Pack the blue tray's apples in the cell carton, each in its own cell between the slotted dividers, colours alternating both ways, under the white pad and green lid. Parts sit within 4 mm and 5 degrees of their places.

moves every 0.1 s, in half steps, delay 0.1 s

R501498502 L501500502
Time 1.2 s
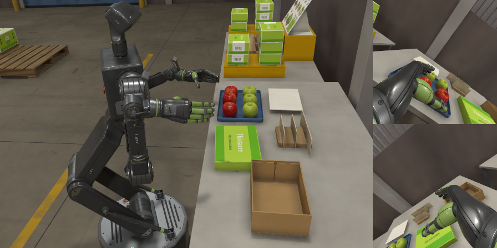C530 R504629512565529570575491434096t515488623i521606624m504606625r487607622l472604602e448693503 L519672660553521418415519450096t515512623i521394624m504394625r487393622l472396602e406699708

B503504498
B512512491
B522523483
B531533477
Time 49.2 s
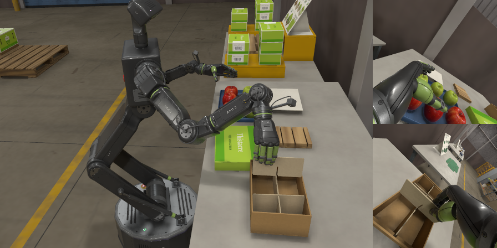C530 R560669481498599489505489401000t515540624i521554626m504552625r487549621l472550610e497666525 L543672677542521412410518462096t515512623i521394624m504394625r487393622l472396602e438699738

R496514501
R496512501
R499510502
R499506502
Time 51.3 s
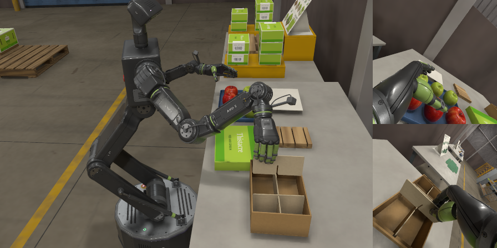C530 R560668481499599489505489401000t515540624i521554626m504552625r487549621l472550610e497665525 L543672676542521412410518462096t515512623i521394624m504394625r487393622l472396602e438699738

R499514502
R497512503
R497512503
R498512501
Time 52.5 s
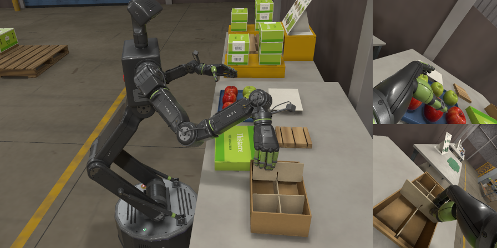C530 R561673481499599489505489401000t515540624i521554626m504552625r487549621l472550610e496668525 L543672676542521412410518462096t515512623i521394624m504394625r487393622l472396602e438699738

R499468502
R499476502
R498488501
R498494501
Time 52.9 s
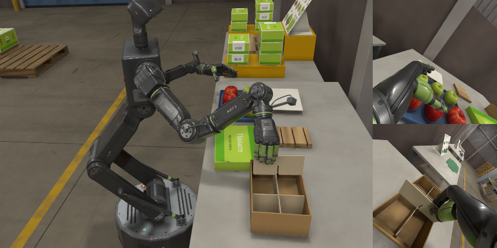C530 R561668481499599489505489401000t515540624i521554626m504552625r487550622l472550610e497665525 L543672677542521412410518462096t515512623i521394624m504394625r487393622l472396602e438699738

Rr501497499
hold
hold
R497504505501502502500
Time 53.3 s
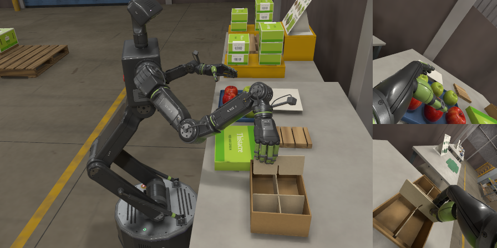C530 R561667481499599489505489401000t515540624i521554626m504552625r487549622l472550610e498665525 L543672676542521412410518462096t515512623i521394624m504394625r487393622l472396602e438699738

R496514507499506504500
R498516507e496504499
R499514504
R498510501
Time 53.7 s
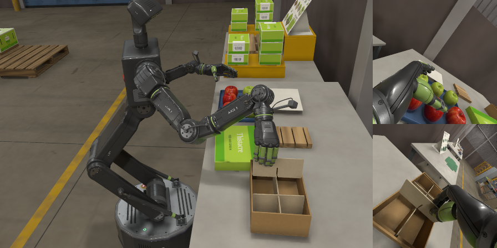C530 R560671482497599489502489401000t515540624i521554626m504552625r487549622l472550610e497665525 L543672676542521412410518462096t515512623i521394624m504394625r487393622l472396602e438699738

R498512501
R497512503
R497508503
R499504502
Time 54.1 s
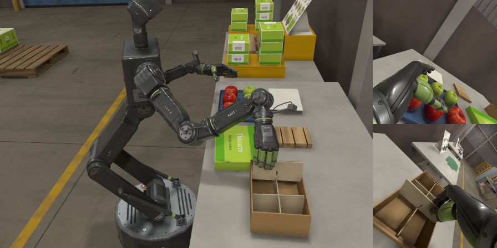C530 R560674482497599489502489401000t515540624i521554626m504552625r487549622l472550610e496667525 L543672676542521412410518462096t515512623i521394624m504394625r487393622l472396602e438699738

hold
R498500501
hold
hold
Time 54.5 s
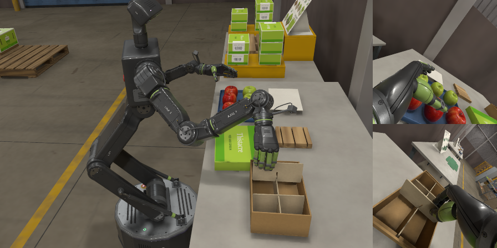C530 R560675481497599489502489401000t515540624i521554626m504552625r487549622l472550610e496668525 L543672676542521412410518462096t515512623i521394624m504394625r487393622l472396602e438699738

hold
R499480502
R499466502
R497464503
R497468503
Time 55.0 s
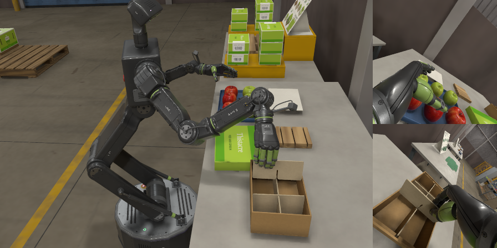C530 R561672481497599489502489401000t515540624i521554626m504552625r487549622l472550610e497666525 L543672676542521412410519462096t515512623i521394624m504394625r487393622l472396602e438699738

R498476501
R498488501
R499494502
hold
